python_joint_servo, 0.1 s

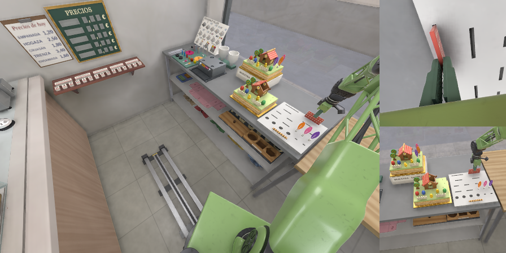R joints 14 56 79 0 44 103, 987 -226 37, 0 0 -100, -89 46 0, 5. Torso joints 664. Camera 6 230 760, 54 29 -79, 47 -88 0
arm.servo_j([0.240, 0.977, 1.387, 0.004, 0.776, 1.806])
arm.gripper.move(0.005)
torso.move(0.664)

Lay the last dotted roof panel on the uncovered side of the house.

arm.servo_j([0.235, 0.958, 1.380, -0.001, 0.805, 1.809])
arm.gripper.move(0.002)
